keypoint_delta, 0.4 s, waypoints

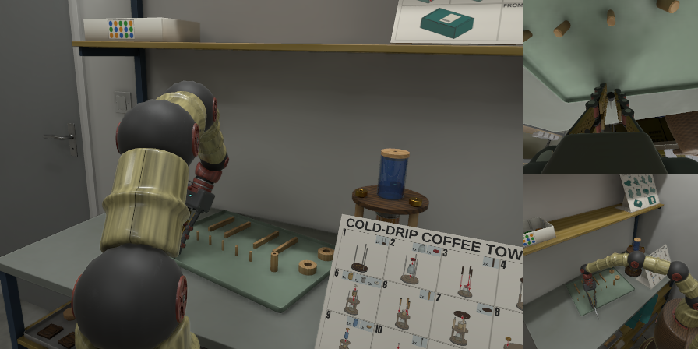R -235 539 1085, -37 86 -35, 70 0 -72, 15. Base. Camera 1397, 1 28 96, 100 -2 0

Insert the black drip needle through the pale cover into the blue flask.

R507452495505502497496502507 B500500500
